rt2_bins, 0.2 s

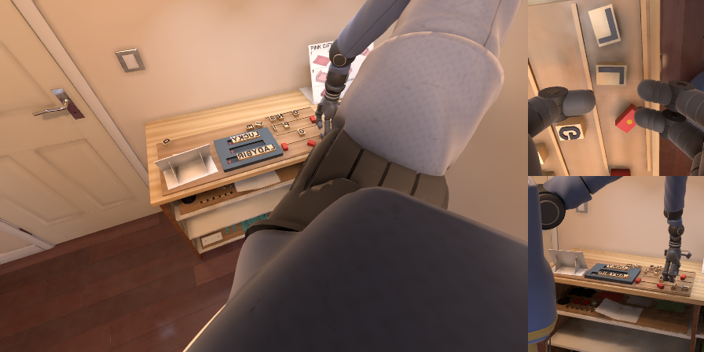R 265 -881 63, 1 0 -100, -68 74 -1, 38, tips 0 -31 159, 15 29 160, -15 30 160. Base. Head -59 51. Camera 90 -76 709, 33 -53 -78, -86 -52 0

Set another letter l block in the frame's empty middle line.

0 122 120 123 128 128 127 192 128 128 128 128 128 128 128 128 128 128 128 128 128 128
